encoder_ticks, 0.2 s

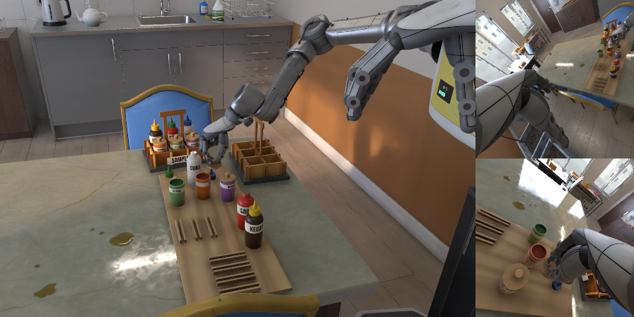R joints 52 66 -87 99 26 -40 83, 663 -359 129, 0 0 -100, 100 -3 0, 6, tips 17 39 134, 26 62 136, 6 59 134, -11 45 62. L joints 21 86 26 130 103 -93 25, 453 399 590, 0 0 -100, -91 42 0, 104, tips 9 10 133, 25 -112 135, 7 -113 135, -11 -113 131. Torso joints 836. Base. Camera 694 829 763, -8 -88 -47, -100 8 1
2634,2804,1063,3171,2340,1596,2992,6,17,39,134,26,62,136,6,59,134,-11,45,62,2286,3028,2349,3525,3224,992,2337,104,9,10,133,25,-112,135,7,-113,135,-11,-113,131,836,0,0,2048

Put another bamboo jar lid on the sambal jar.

2664,2758,1067,3145,2372,1554,2994,0,17,50,130,23,52,132,7,57,134,-11,46,60,2287,3029,2348,3525,3224,992,2338,104,9,10,133,25,-112,135,7,-113,135,-11,-113,131,836,0,0,2048
